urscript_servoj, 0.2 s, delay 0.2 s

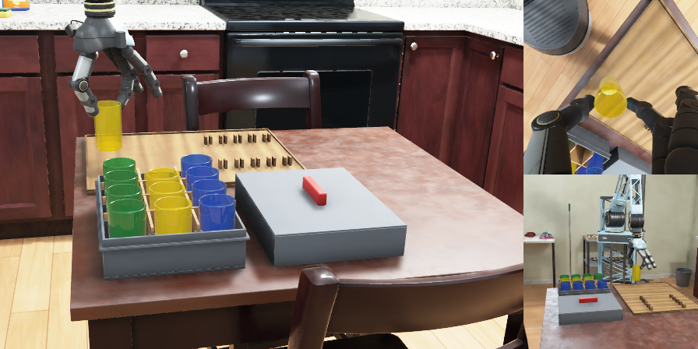R joints -33 30 -9 126 15 23 -49, 534 232 908, 2 4 -100, 49 87 4, 48, tips 0 -37 176, 30 112 167, 0 34 178, -30 111 166. Torso joints 534. Camera 1056 -1082 1247, -14 93 -33, 99 16 3
servoj([-0.5720, 0.5247, -0.1530, 2.1913, 0.2646, 0.4074, -0.8612])
rq_move(174)
set_thumb([0.000, -0.037, 0.176])
set_index([0.030, 0.112, 0.167])
set_middle([0.000, 0.034, 0.178])
set_ring([-0.030, 0.111, 0.166])
set_torso([0.534])

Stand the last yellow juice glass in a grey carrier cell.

servoj([-0.5641, 0.4103, -0.2074, 2.1595, 0.2185, 0.5547, -0.9017])
rq_move(199)
set_thumb([0.000, -0.023, 0.173])
set_index([0.030, 0.099, 0.174])
set_middle([0.000, 0.013, 0.172])
set_ring([-0.030, 0.102, 0.172])
